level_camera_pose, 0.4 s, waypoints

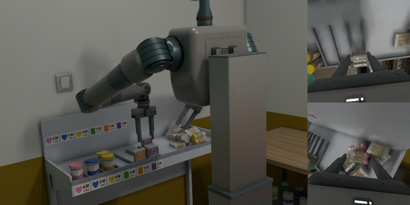R 142 556 2127, -58 80 -13, 49 47 73, 96. L -70 529 1796, 1 100 -3, 81 1 59, 66. Base. Camera 630, -1 19 98, 100 5 0
R536639782442580487549547573096 L482632699501600497581501559066 B500500500

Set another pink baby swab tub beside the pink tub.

R531645781442580487549547573094 L484641697501600497581501559063
